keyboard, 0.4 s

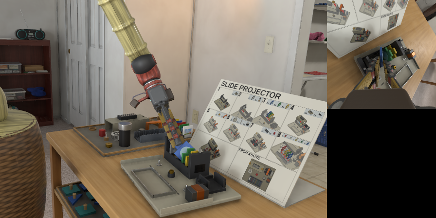R 58 340 954, 43 80 -41, -6 -43 -90, 12. Base. Camera 435, 1 24 97, 100 -5 0

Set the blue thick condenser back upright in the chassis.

> d1 r1
